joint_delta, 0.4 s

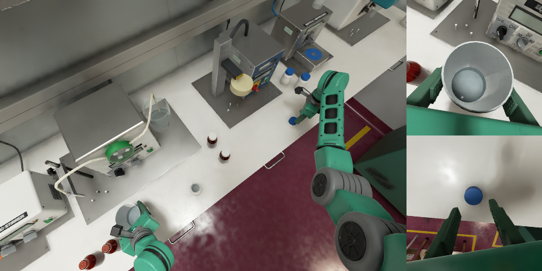R joints 52 9 23 58 144 111 -109, 324 -646 56, 0 0 -100, 36 -93 0, 54. L joints -25 -31 3 119 128 66 33, 396 179 105, 70 19 -68, 27 -96 0, 81. Torso joints 482. Base. Camera 247 -34 821, 32 -23 -92, -58 -81 0

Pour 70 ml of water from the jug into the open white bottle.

R494531457459536426542500 L499506494485498485516489 B500500500
